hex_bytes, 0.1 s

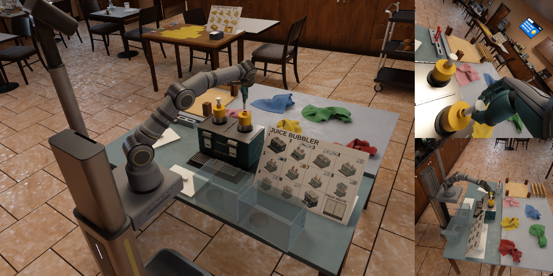R 130 666 1310, -1 100 0, 13 0 99, 21, tips 13 22 105, 18 55 105, 4 55 105. Base. Camera 1005, -4 55 83, 100 7 0

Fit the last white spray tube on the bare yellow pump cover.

800800800800800800EF5800800800800800800800800800800800800
